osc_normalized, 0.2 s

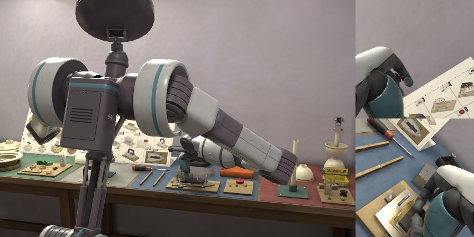R 628 -52 35, 0 -3 -100, 90 44 -2, 0, tips 24 44 133, 28 72 135, 9 54 89. L 844 300 343, 36 5 -93, -93 -10 -36, 39, tips 22 -17 145, 22 -99 147, 9 -54 92. Base. Camera -988 -625 677, 92 35 -20, 35 -93 0

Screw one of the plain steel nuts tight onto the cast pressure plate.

[0.005, 0.009, -0.002, 0.008, 0.013, 0.488, 1.00, -0.001, 0.008, 0.000, 0.000, -0.011, -0.001, 0.000, -0.001, -0.019, 0.000, 0.000, 0.000, 0.000, 0.000, 0.000, 0.34, 0.000, 0.000, 0.000, 0.000, 0.000, 0.000, 0.000, 0.000, 0.000, 0.000, 0.000, 0.000]
